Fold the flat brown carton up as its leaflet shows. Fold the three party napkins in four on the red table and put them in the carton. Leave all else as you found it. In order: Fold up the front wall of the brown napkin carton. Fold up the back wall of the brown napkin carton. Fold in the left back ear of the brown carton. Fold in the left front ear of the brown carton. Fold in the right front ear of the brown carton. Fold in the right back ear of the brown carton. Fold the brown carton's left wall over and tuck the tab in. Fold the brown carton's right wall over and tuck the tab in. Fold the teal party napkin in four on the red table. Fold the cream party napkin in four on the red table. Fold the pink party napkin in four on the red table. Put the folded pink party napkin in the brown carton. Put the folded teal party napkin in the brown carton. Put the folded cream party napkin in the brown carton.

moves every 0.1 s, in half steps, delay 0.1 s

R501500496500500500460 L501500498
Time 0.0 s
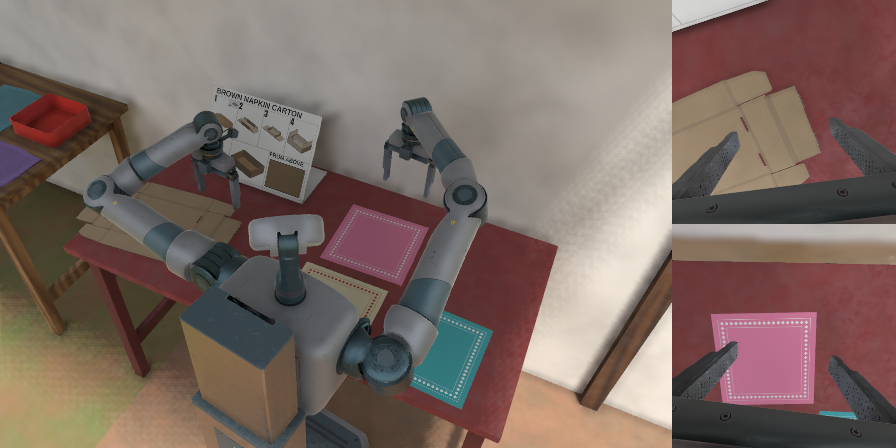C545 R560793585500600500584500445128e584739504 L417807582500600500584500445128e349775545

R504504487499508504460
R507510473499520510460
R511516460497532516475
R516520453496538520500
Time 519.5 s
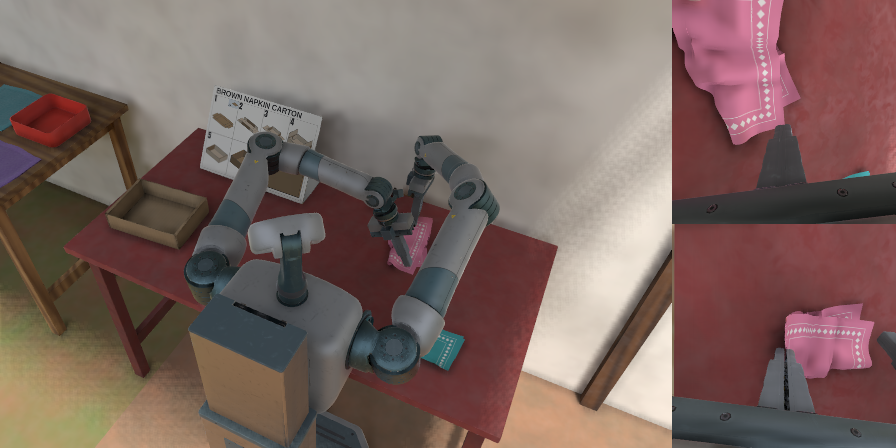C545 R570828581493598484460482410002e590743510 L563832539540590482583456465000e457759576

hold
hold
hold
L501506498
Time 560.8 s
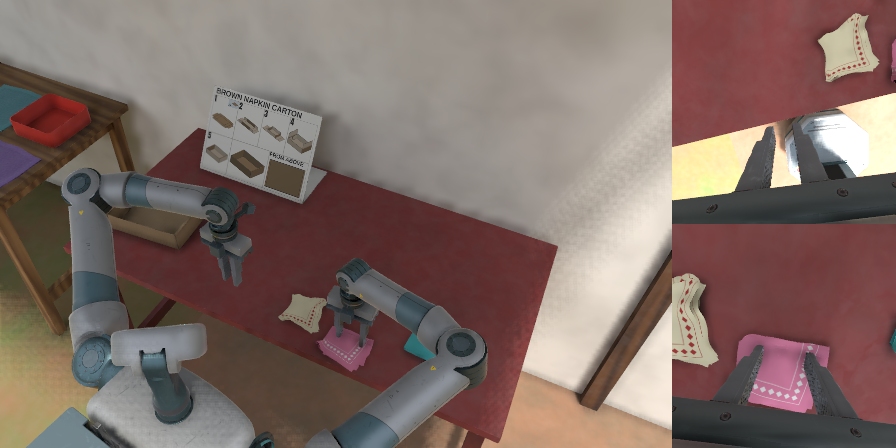C545 R518839477500600501589500455058e571759411 L438802497500600499585500447025e355741512

hold
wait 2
R501502498
hold
hold
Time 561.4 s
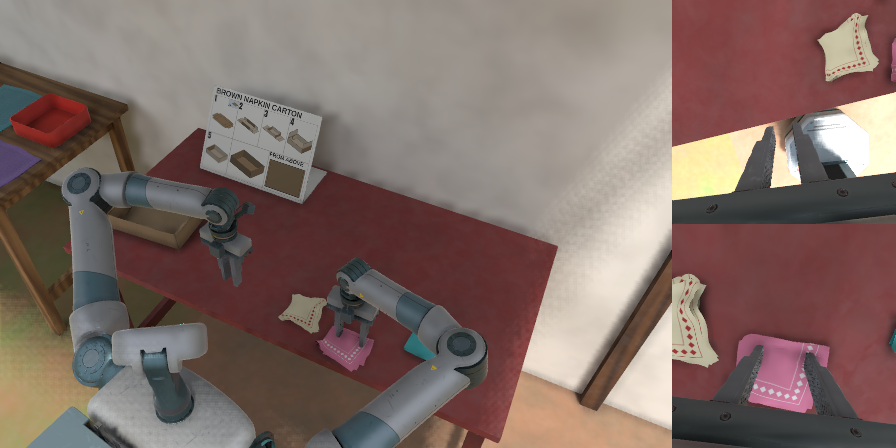C545 R518839477500600501589500455058e571759411 L438802497500600500585500447025e355741512

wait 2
R497504491
R494504485500502500500
R489504475
R485506468500504500500
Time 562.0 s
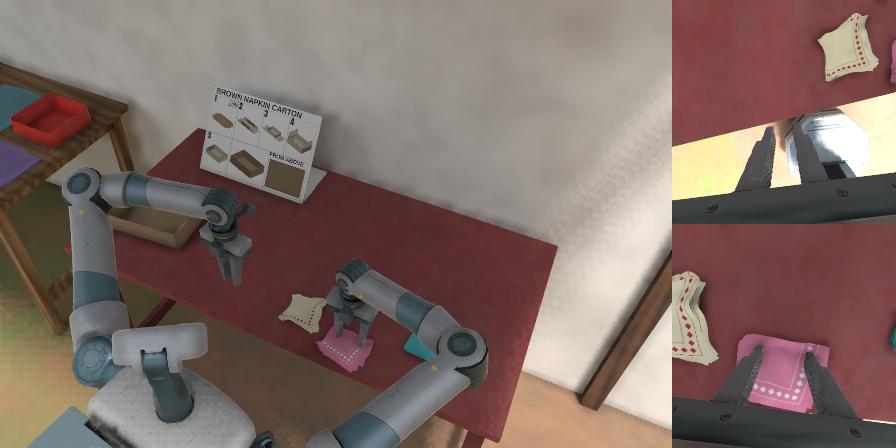C545 R518839476500600501589500455058e571759411 L438802497500600500585500447025e355741512

R485506463500504500500
R483506461500504500500
R483506461500504500500
R483506463500506500500
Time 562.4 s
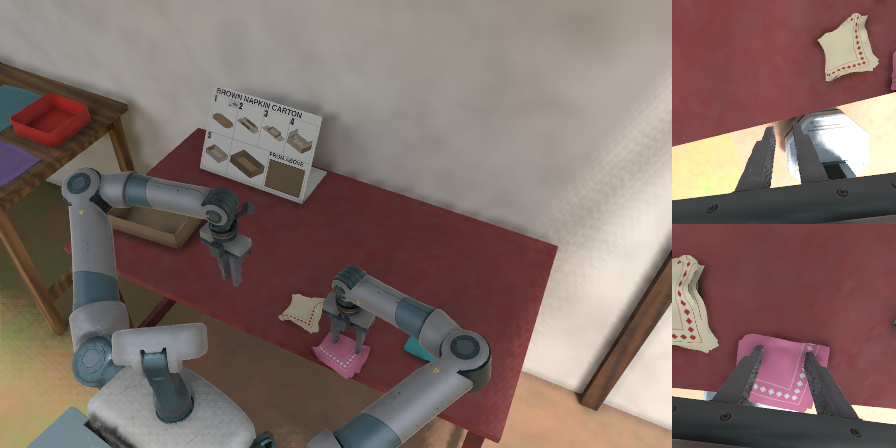C545 R515839470501600501588500453058e573759409 L438802497500600500585500447025e355741512

R485506468
R488506473
hold
R496506488
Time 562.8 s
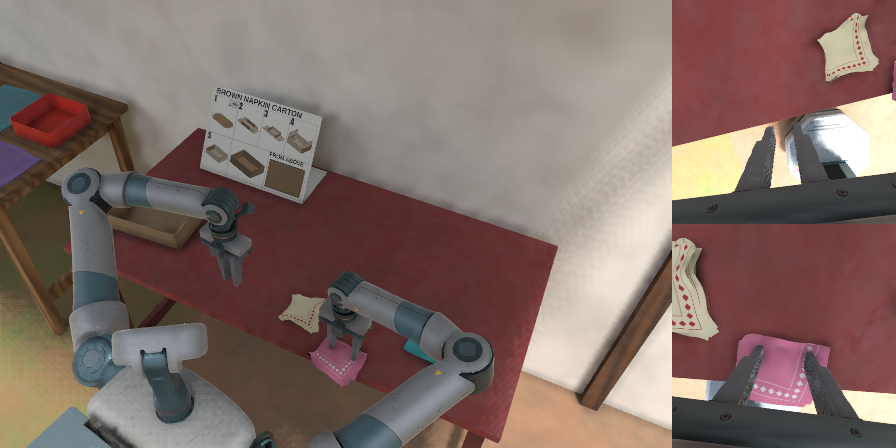C545 R513839466501600501587500451058e573759408 L438802497500600500585500447025e355741512

hold
hold
hold
R499500496 L508500488503506499503
R499492496 L518502477506512500505
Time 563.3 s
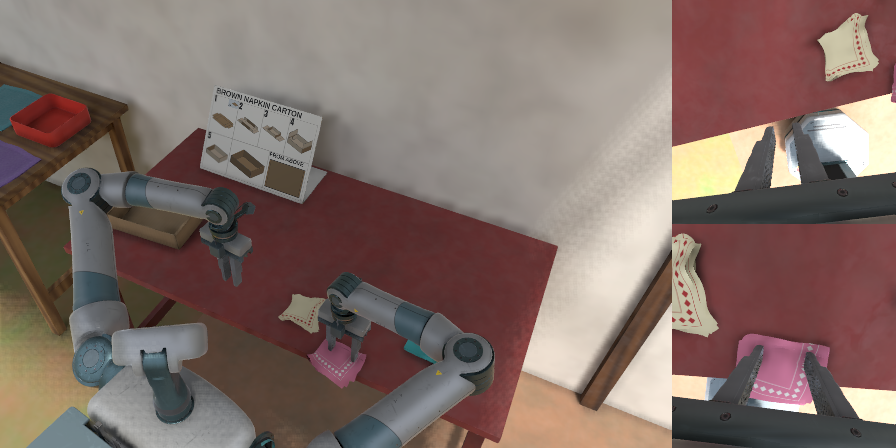C545 R513839466501600501587500451058e574759407 L438802497500600500585500447025e355741512

R501478496 L531502464509520499500
R503466499500500500497 L540504454511526497503
R515462501 L544504449513528498500
R526464504 L546506450513530498503
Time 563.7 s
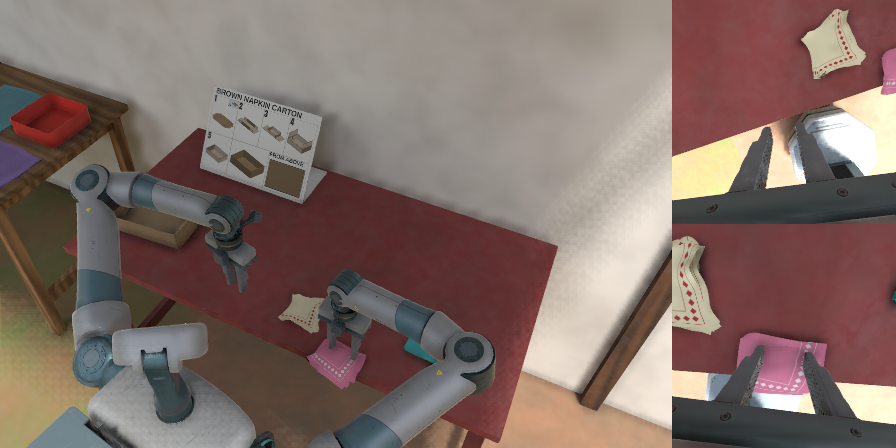C545 R513834465501600501587500451055e574756407 L444802490501600506577503437033e363738513

R544462506 L546506450513530498500
R557460506 L546508450514530496503
R567456507499500502500 L544508451514530496500
R569458508499500502497 L544508451514530496503e566476497
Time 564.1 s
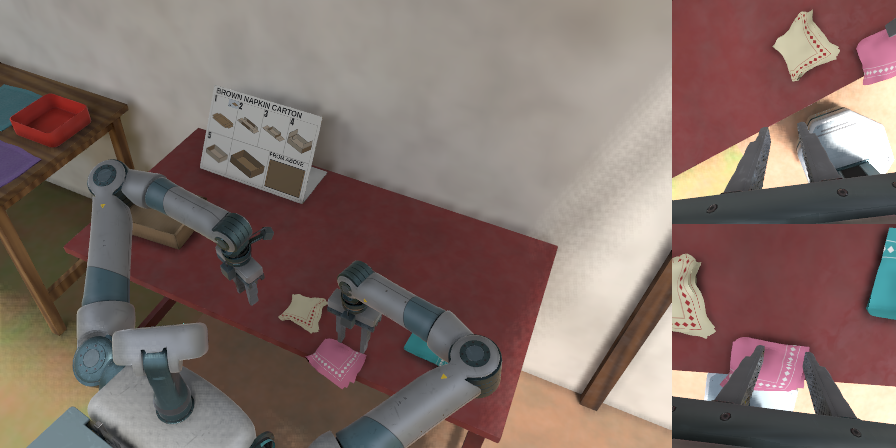C545 R520829467500600501587500451055e575754403 L451803484503599512567507426039e371735514

R571466507 L542510455511530497500e570476494
R571474507498498499500 L544510458511530497503
R573484507 L543510459513530498500
R573492507 L541510459513530498503
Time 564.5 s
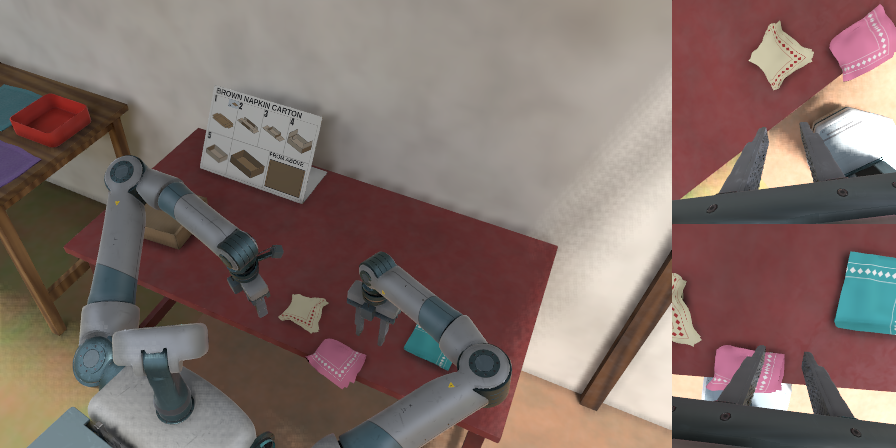C545 R532823468499600500587500451052e578753398 L458805477507598518554512417045e383732513

R576498506e512502477 L540512463517528499500
R577500504500498500496e513502475 L537512464519526500500
R577500504 L537514466520526502500
R578500505 L534514467522524503505
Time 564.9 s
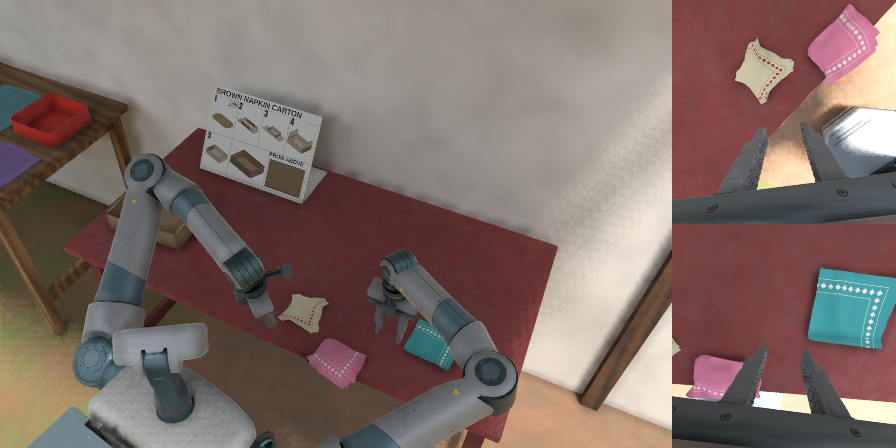C545 R546822470499600499588501452048e581753392 L465806470511595528538521410048e399728510

R579502503 L533514469522524503500
R579502503501500498497 L533516471522524503503
R579502503 L531518470522524503500
R579500503501498498500 L531518470522524503500
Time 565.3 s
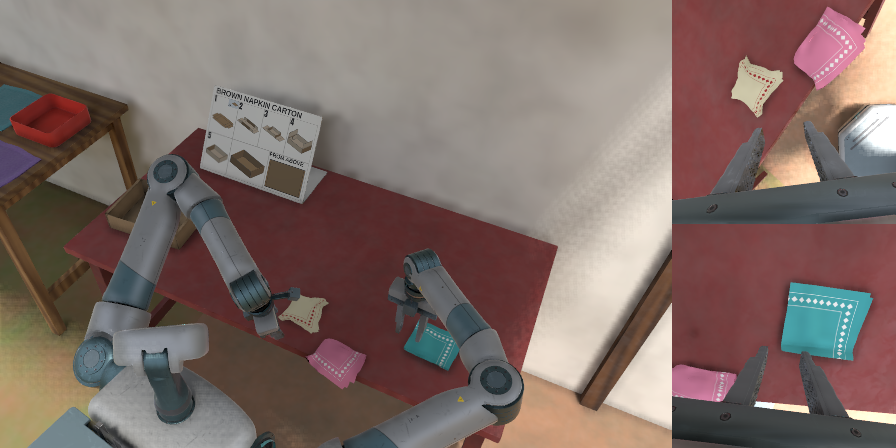C545 R559822470499600499588500452045e583755389 L471809466514592538525534409056e414725506

R567500501 L531520470522524503500
R552500501 L532522473522524503505
R530500499 L532522473522526503500
L532524473522526503500
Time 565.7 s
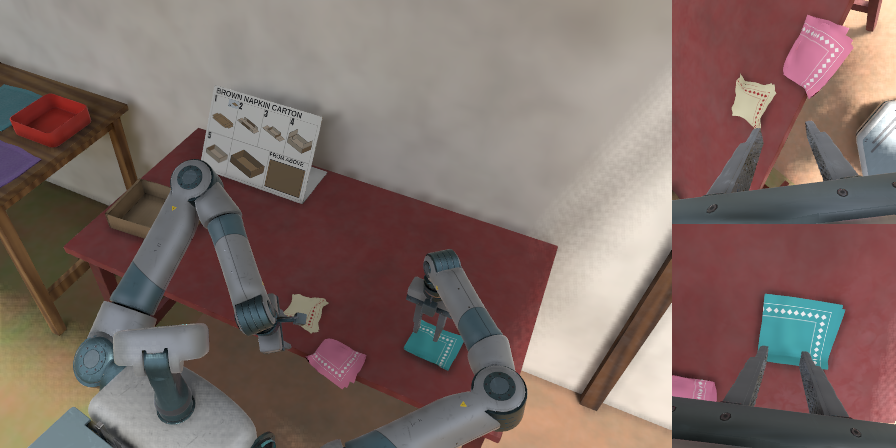C545 R569822471499600499588500453045e584756387 L476812461518587547512545412061e428724499

R503500499 L532526475522526503500
L532526475522524503505
L534528473522524503500
L536528474522524503500
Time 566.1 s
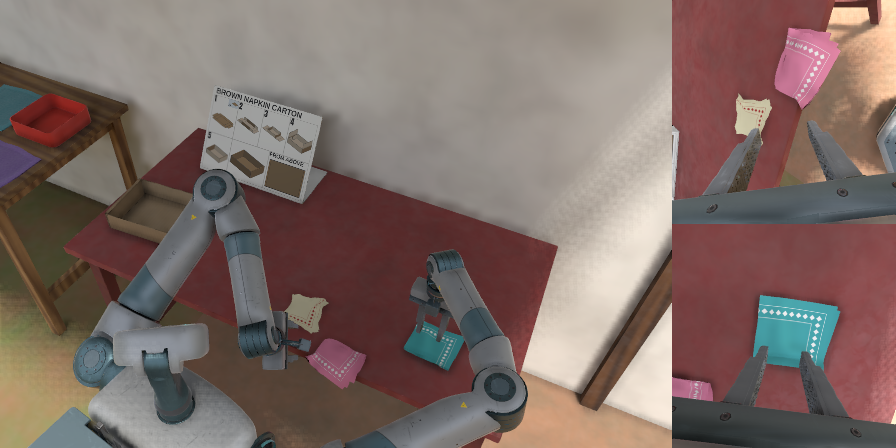C545 R569822470500600499588500453045e584756387 L482816457523581555499556417066e442724491

L538530475522524503500
L540532475522522503503
L541534478524520504500
L543538478527518502500
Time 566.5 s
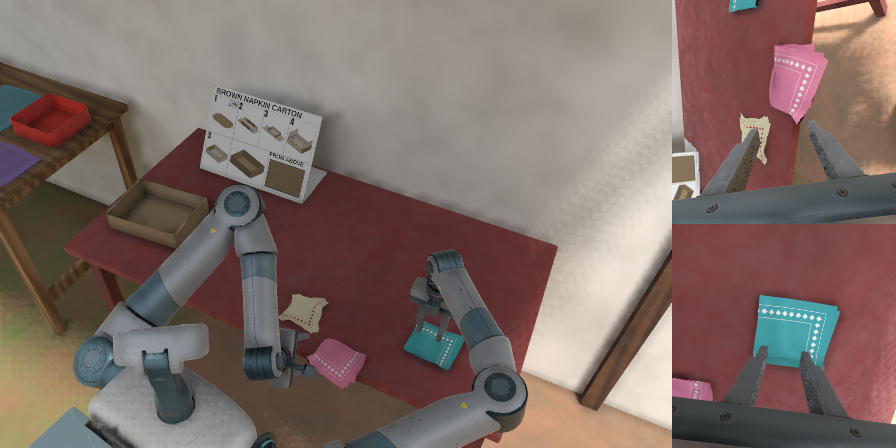C545 R569822470500600499588500453045e584756387 L489821453529574561488566426069e455727482

L548542482528516503500
L547544486528514503500
L535534490e550538458
Le523542495
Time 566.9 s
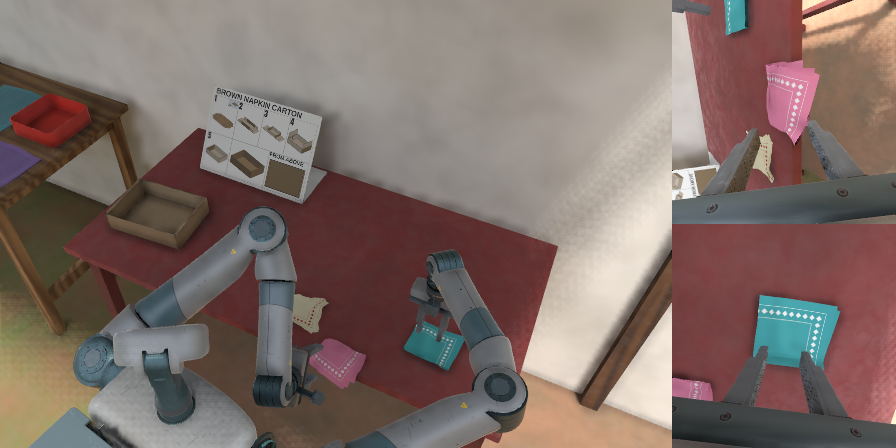C545 R569822470500600499588500453045e584756387 L497827451532564569481576438069e468733470

L503508497504502499500e504546525
L500506500503502499503e499544527
L515520499511504499500e520534492
L534534494518508502500
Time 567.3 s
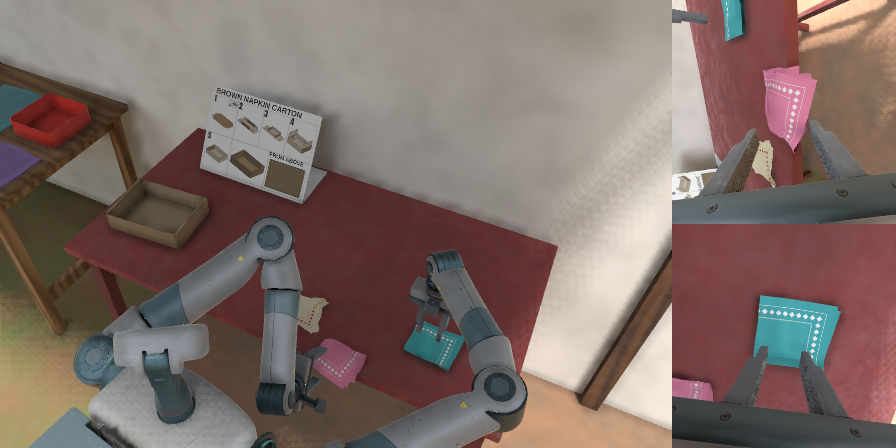C545 R569822471500600499588500453045e584756387 L498829451533562571480578441072e469740472

L540540492522510503500
L534536492518508502500e535538465
L518524496511506499500e518532489
L507512498
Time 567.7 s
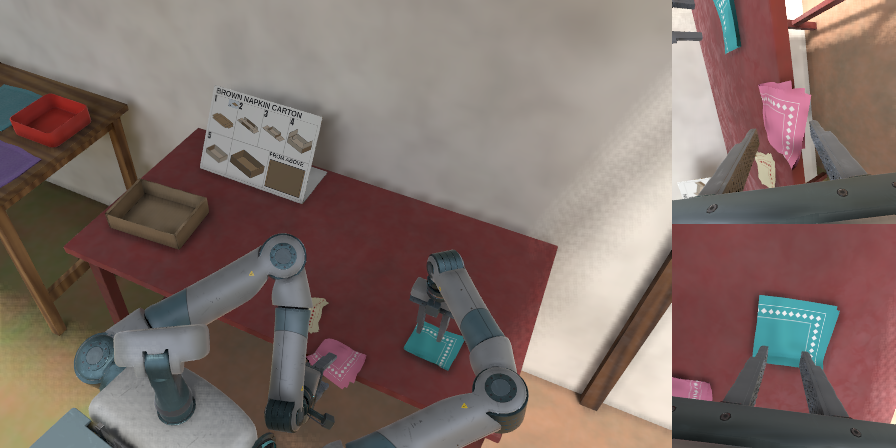C545 R570822470500600499588500453045e584756387 L504835449536555575477583450072e476746465

hold
hold
hold
hold
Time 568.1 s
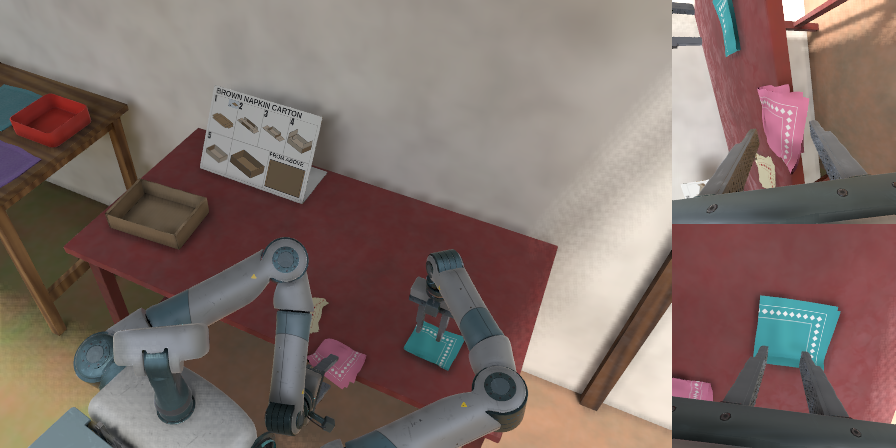C545 R569822470500600499588500453045e584756387 L504835449537554575477584451072e476748465

hold
R497500501
R495500503 L496500501
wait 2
L497502501
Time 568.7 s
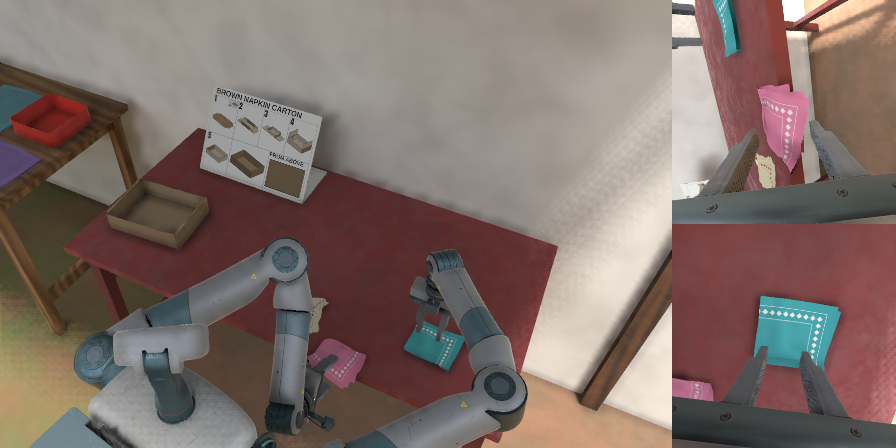C545 R569822471500600499588500453045e584756387 L504835450537554575477584451072e476747465

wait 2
L499504504500500500506
L503508509
L506516519
L511524529
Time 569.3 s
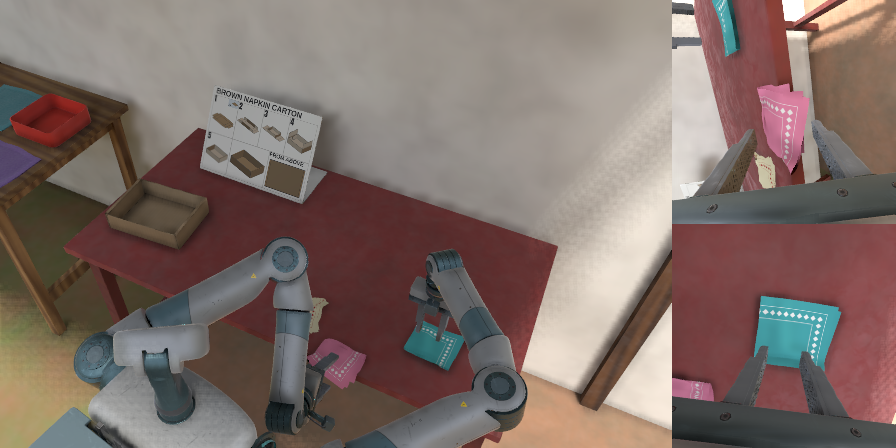C545 R569822471500600499588500453045e584756388 L505835451537555575476584451078e476748466

L514530534
L517530537
L514528534
R498500499 L513522532
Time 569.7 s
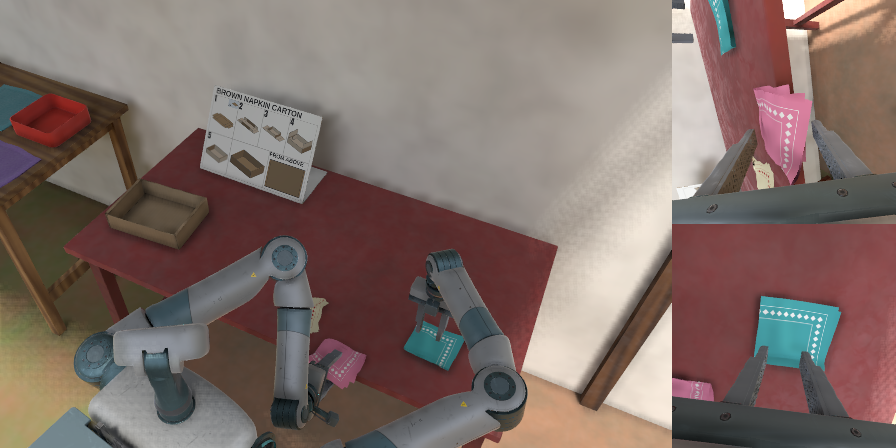C545 R569822471500600499588500453045e584756387 L507840456537554576476584451078e474750470

L508516521500500500500
L503508511
hold
hold
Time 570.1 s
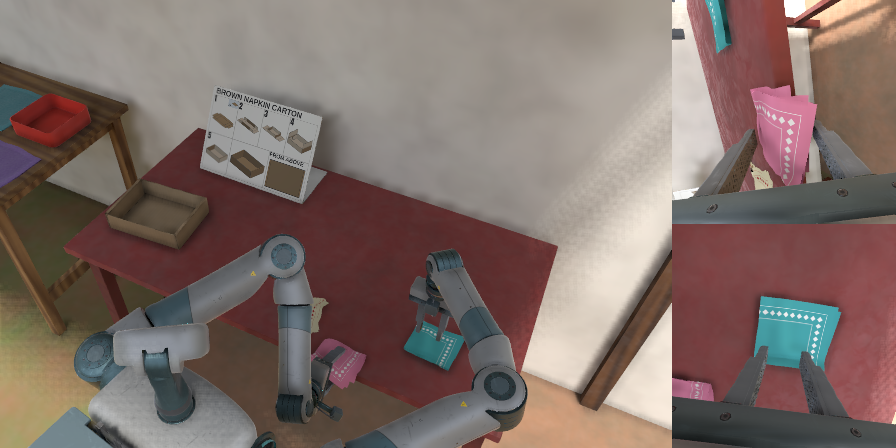C545 R569822471500600499588500453045e584756387 L509842460536554576476584451078e474751471

L497500497
L497498497500500500495
L496496494
L496494494500500500488
L494492492
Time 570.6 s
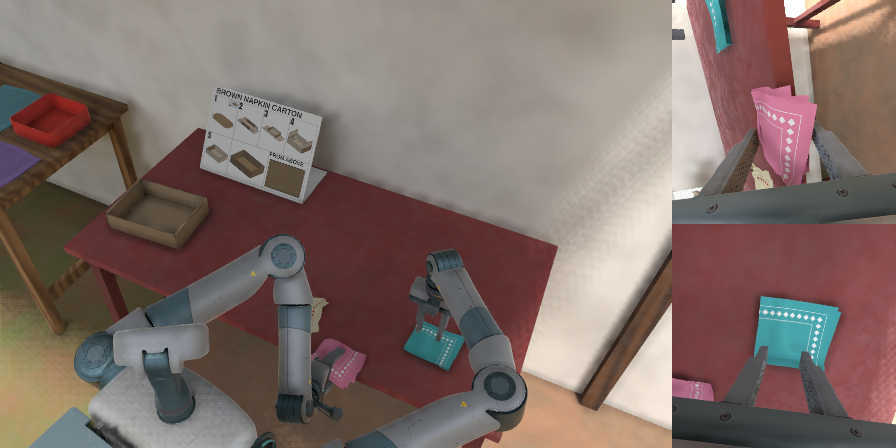C545 R569822471500600499588500453045e584756388 L509842459536555576476584451061e474750471

L492492491500500500487
L493492489
L493490489500500500487
L493490489
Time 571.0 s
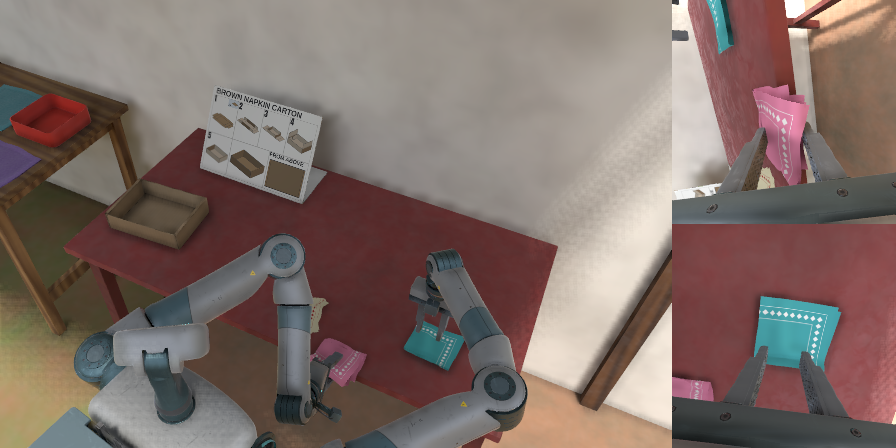C545 R569822471500600499588500453045e584756388 L508840458536555575476584451035e474750470

L494492492501500498490
L494494492501500498488
L494494492500500500490
L494496492500500500490
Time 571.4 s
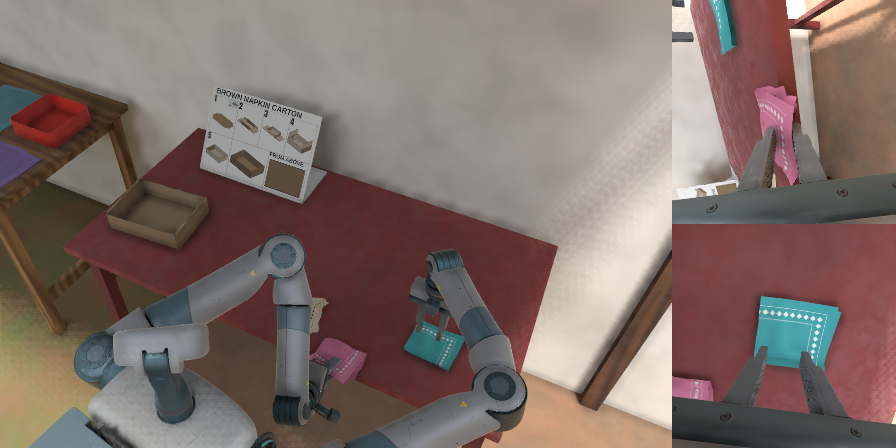C545 R569822471500600499588500453045e584756388 L507839456537554576476584451015e474749470

L494498494500500500496
hold
L497502497
hold
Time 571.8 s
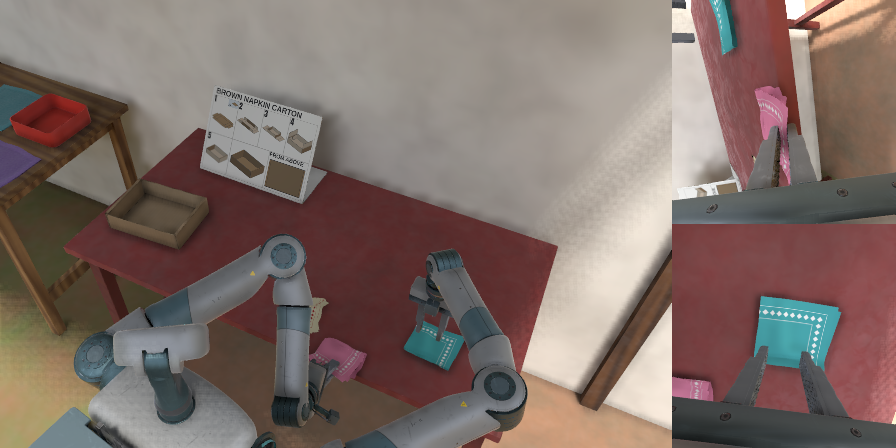C545 R569822471500600499588500453045e584756388 L507838455537554575476584451011e474749469

L496502499500500500494
L496502499500500500494
L496502499
hold
hold
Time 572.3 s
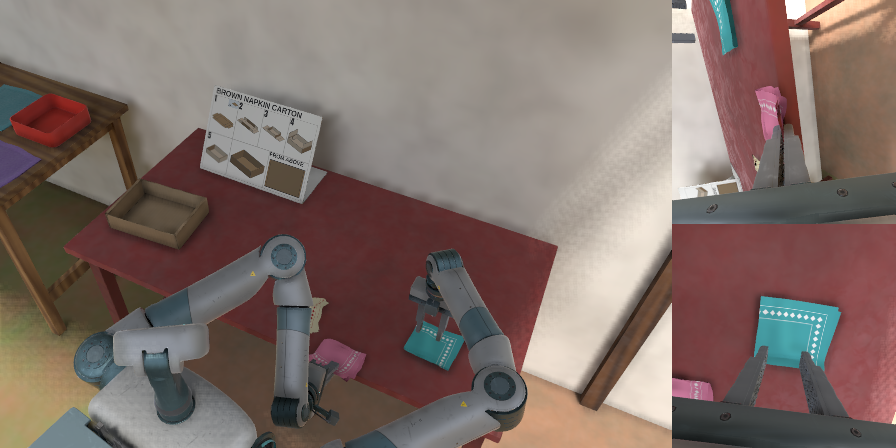C545 R569822471500600499588500453045e584756388 L507838455537554576476584451003e475749469

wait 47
L497494501495500503500
L497484501487500506500
L499470502480498510500
L499462502473500512500e439446556
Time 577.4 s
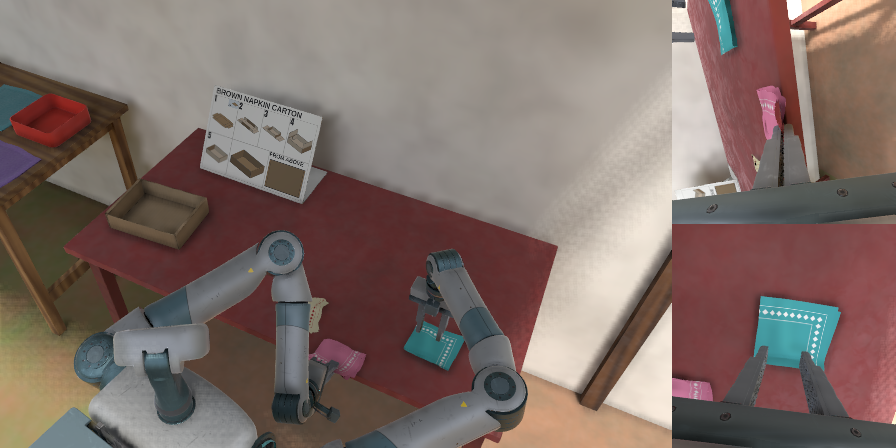C545 R569822471500600499588500453045e584756388 L507836456535559573474581447003e471746473

L501458504470500513500
L500460506470500513500
L501462509470500513500
L503466511470500513500
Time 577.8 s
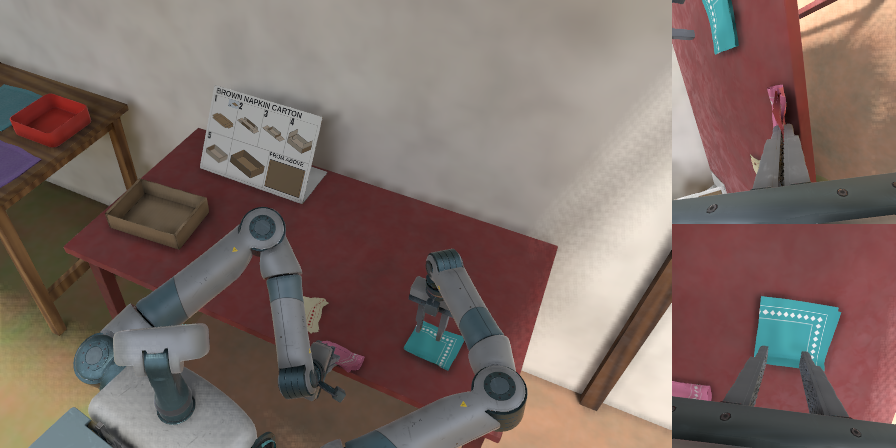C545 R569822471500600499588500453045e584756387 L507829456529573562468568434003e461738482

L504466514468500513500
L504466514468500513500
L503464516468500513500
L503464516470500513500
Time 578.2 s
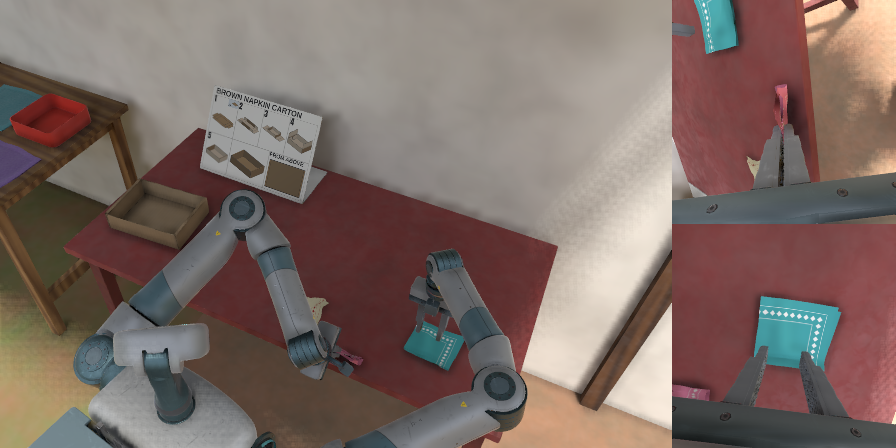C545 R569822471500600499588500453045e584756387 L508824459523585548464553424003e449735492

L503464518470498513500
L500464519470496513500
L499464521468494513500
L498462525469494511500
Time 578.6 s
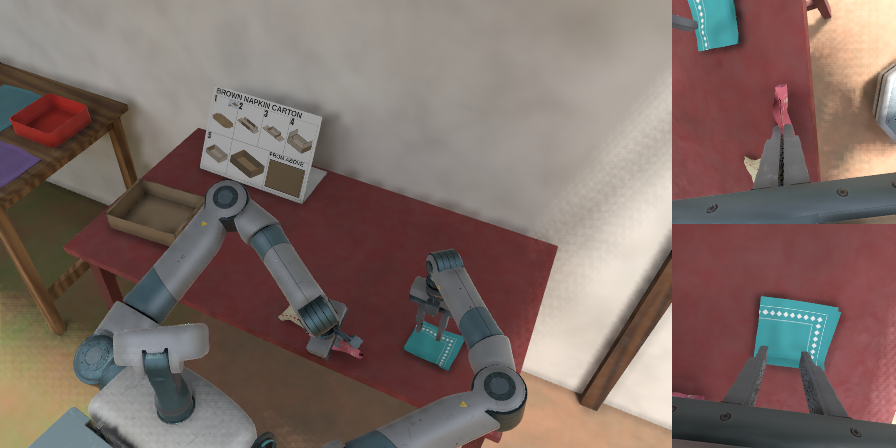C545 R569822471500600499588500453045e584756387 L509818461516592535461539416003e443735497

L498462527471494511500
L498462527471494511500
L497468522475494511500
L496476518480496508500
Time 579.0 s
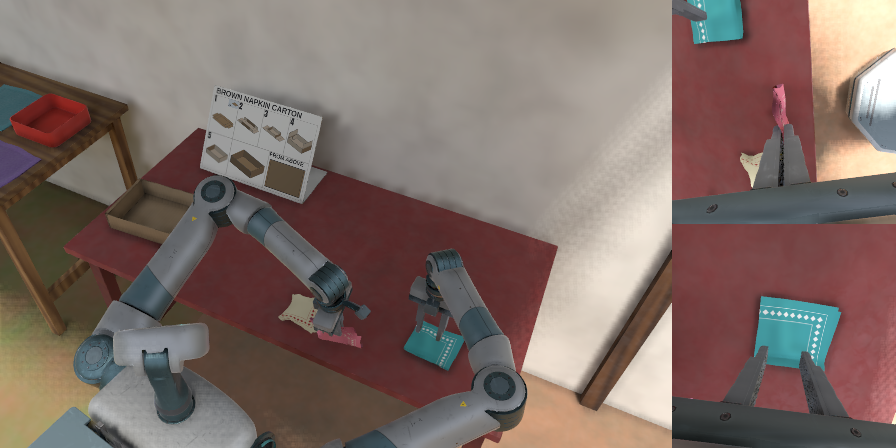C545 R569822471500600499588500453045e584756387 L509811466508598518463519409003e434737503

L496486511
hold
L497498501
hold
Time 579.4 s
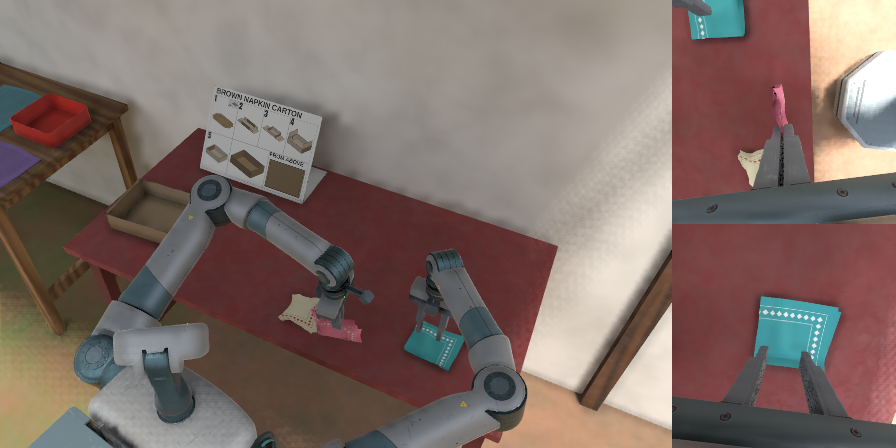C545 R569822471500600499588500453045e584756387 L509809468506599513463514408003e433738504

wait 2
L479496512497494501500
L459490529497490501500e459492516
L436482548496484501500e429492529
L419478561494482500500e408490535
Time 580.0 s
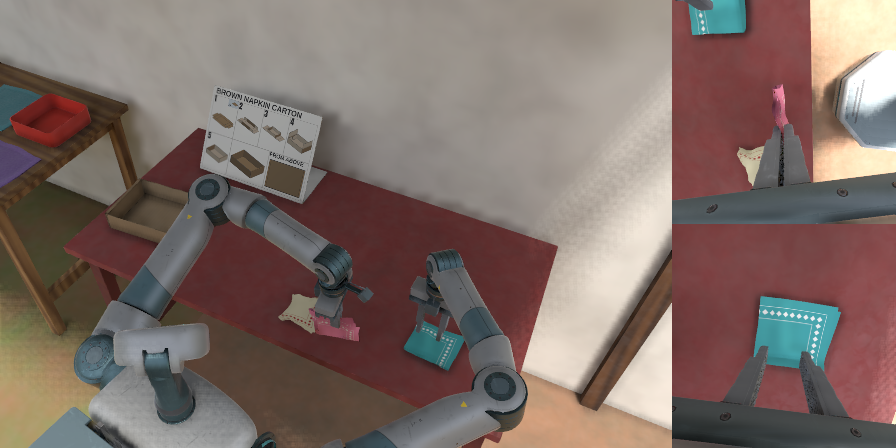C545 R569822471500600499588500453045e584756387 L507809469505599512465513407003e431737505

L410476569493478502500
L407476572493478502500
L405476572493478502500
L405476572493478502500
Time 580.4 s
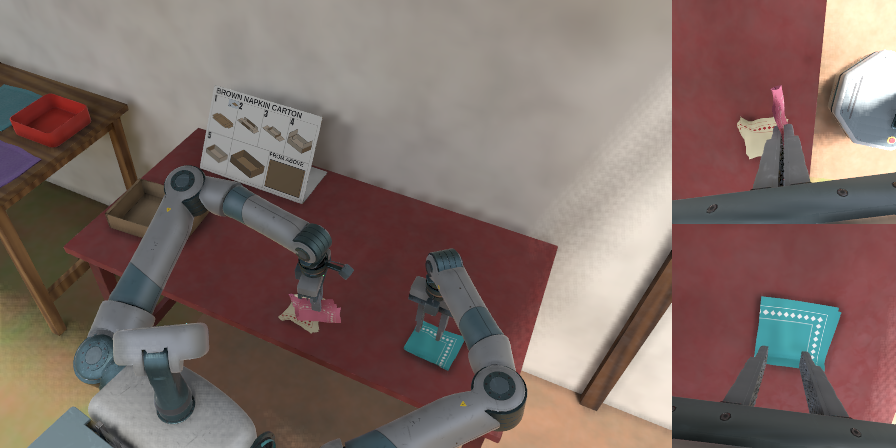C545 R569822471500600499588500453045e584756387 L491804481503600509477509403003e410736512

L405478572493478502500e390502520
L405480572493476502500
L407480572493476502500
L407482572493476502500
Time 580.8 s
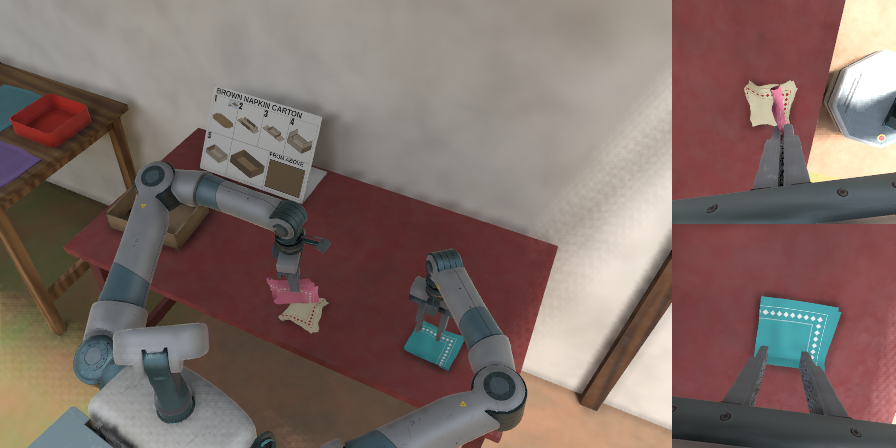C545 R569822471500600499588500453045e584756387 L476801493502600505490505401003e392737515

L407484572493478502500
L407486572493478502500e403512500
L406486574495476503500
L406488574499474504500
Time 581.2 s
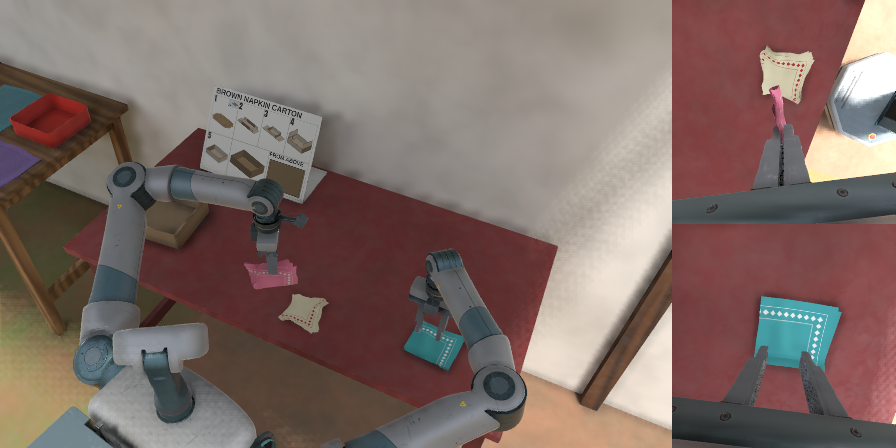C545 R569822471500600499588500453045e584756387 L461798505501600501503501400003e375740516

L406488574501470504500
L407490577503468505500
L407490579503468503500e429508487
L407490579505468504500e434504484
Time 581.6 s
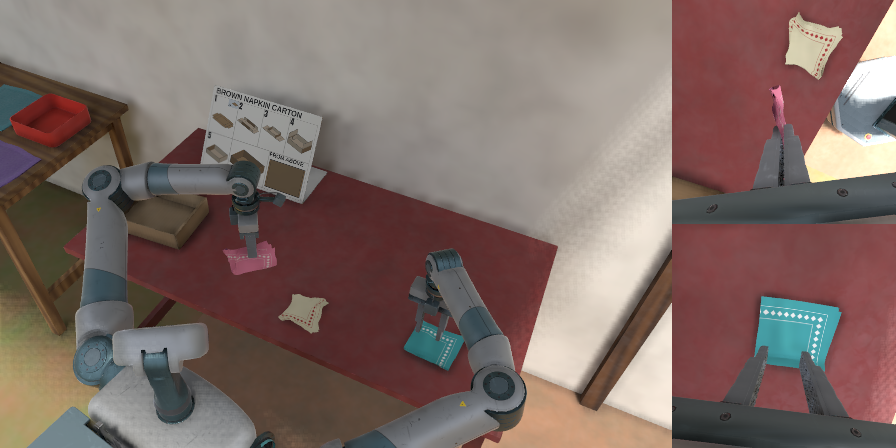C545 R569822471500600499588500453045e584756387 L448796516499600500517500401003e365741515

L407490579505468504500
L407490577505466504500
L408492579504466506500
L407492579504468506500
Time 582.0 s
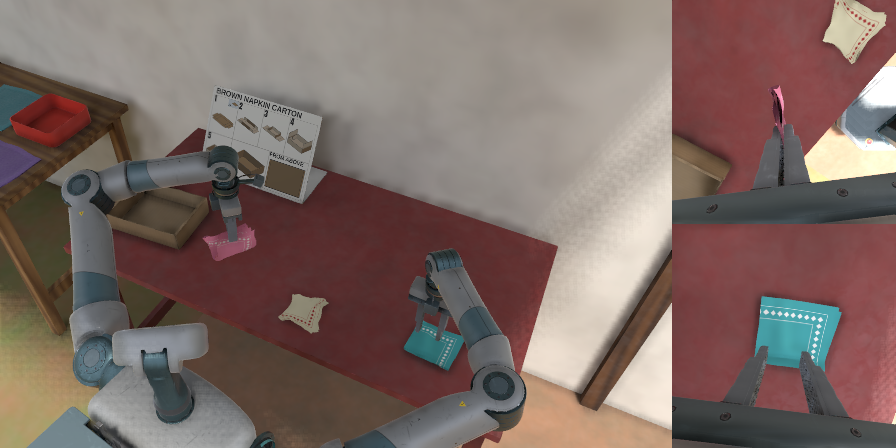C545 R569822471500600499588500453045e584756387 L431794531497600502537503407003e351744511

L407494577504468506500
L407494577505468504500e462508487
L407494577505466504500e465504486
L405494576505466504500e470502488
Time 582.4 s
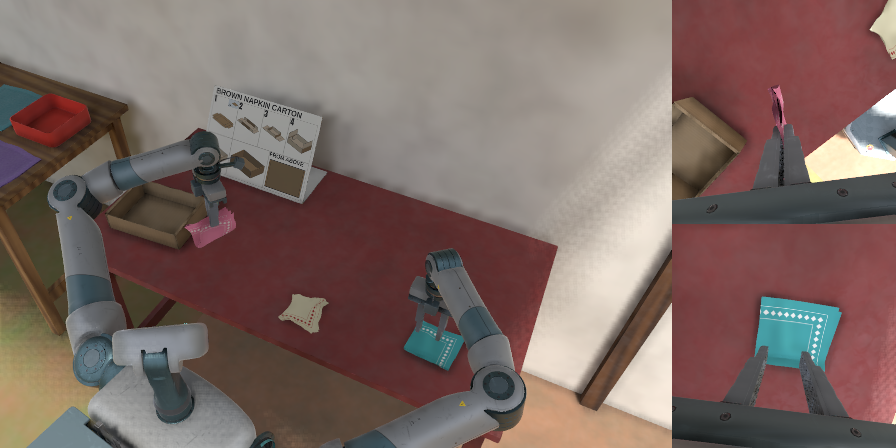C545 R569822471500600499588500453045e584756387 L416793544494600503553506415003e343746509

L406496574503466503500e474506489
L404498574504468506500e480506491
L405500572505470504500e480506491
L405500572505472504500
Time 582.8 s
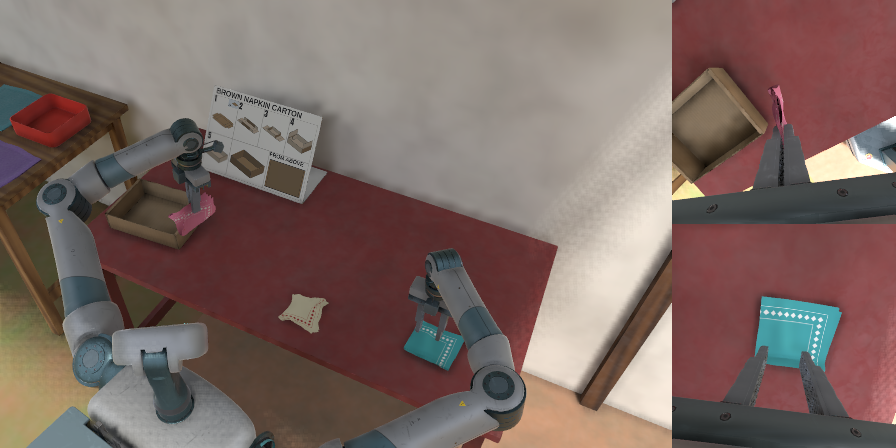C545 R569822471500600499588500453045e584756387 L401792557492600503568508427003e338747507

L405502572505474504500
L403504571505476504500
L403506571505478504500
L403506569507478504500
